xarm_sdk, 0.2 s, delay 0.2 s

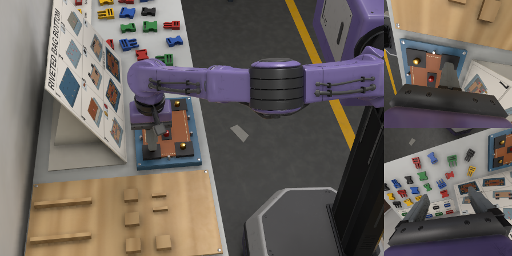R 595 -266 1104, 0 0 -100, 0 100 0, 94. L 564 151 900, 1 0 -100, 100 7 1, 0. Base. Camera 511 1043 1848, -3 -70 -71, -100 4 1
right.set_servo_cartesian([595.1, -266.3, 1104.4, 180.0, 0.1, -180.0])
right.set_gripper_position(850)
left.set_servo_cartesian([563.6, 150.5, 899.5, 179.5, 0.0, 94.0])
left.set_gripper_position(0)
base.move(0.0, 0.0, 0.0)

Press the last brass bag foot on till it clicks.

right.set_servo_cartesian([597.5, -265.9, 1103.7, 180.0, 0.0, -180.0])
left.set_servo_cartesian([543.8, 126.2, 939.5, 180.0, 0.0, 94.1])
base.move(0.1, 0.0, 0.0)
